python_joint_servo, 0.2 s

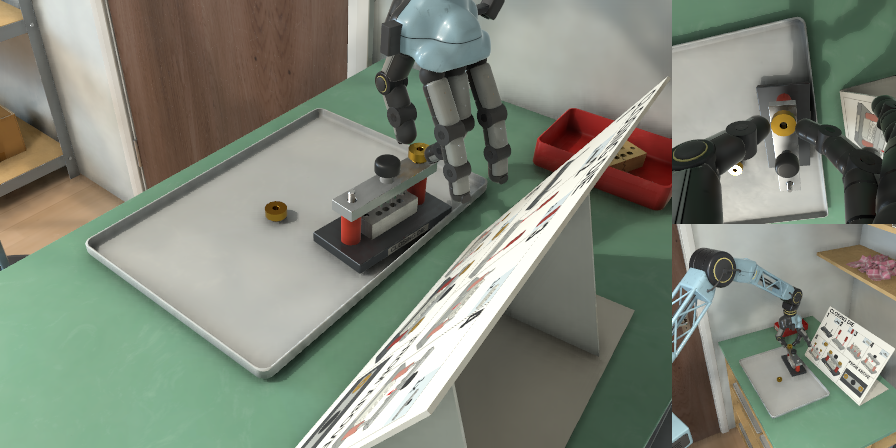R joints -6 48 -7 80 6 53 34, 849 22 111, -1 0 -100, 80 -59 0, 25, tips 0 -27 175, 30 95 176, 0 22 178, -30 98 176. Torso joints 518. Camera 968 -665 538, -24 74 -63, 95 31 0
arm.servo_j([-0.100, 0.846, -0.115, 1.389, 0.103, 0.920, 0.598])
arm.gripper.move(0.025)
arm.move_thumb(0.000, -0.027, 0.175)
arm.move_index(0.030, 0.095, 0.176)
arm.move_middle(0.000, 0.022, 0.178)
arm.move_ring(-0.030, 0.098, 0.176)
torso.move(0.518)

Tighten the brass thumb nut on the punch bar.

arm.servo_j([-0.039, 0.844, -0.016, 1.389, 0.012, 0.915, 0.251])
arm.gripper.move(0.027)
arm.move_index(0.030, 0.107, 0.170)
arm.move_middle(0.000, 0.024, 0.178)
arm.move_ring(-0.030, 0.108, 0.170)
